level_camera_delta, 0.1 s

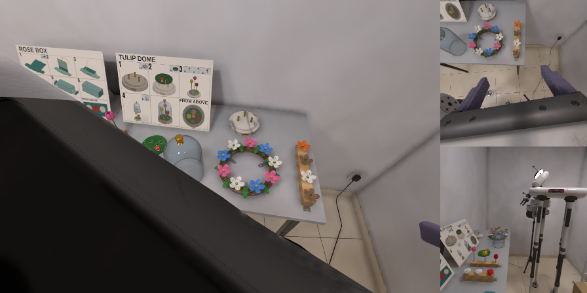R 278 204 52, 3 80 59, 99 -9 7, 97. Base. Head 34 52. Camera 638, 0 78 62, 100 0 0

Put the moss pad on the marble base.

R480519535500481501493
